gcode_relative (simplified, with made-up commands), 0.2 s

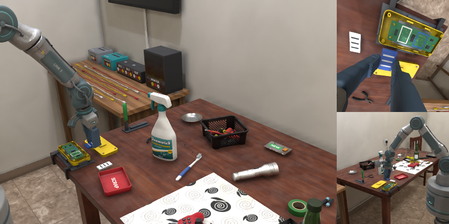R 488 -305 70, 19 0 -98, 73 67 14, 32. Base. Camera -770 -752 780, 90 9 -42, 8 -100 -5

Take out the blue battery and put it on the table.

G91 G1 X-6.7 Y-46.7 Z-7.3 A-0.2 B0.6 C0.4 S22.3
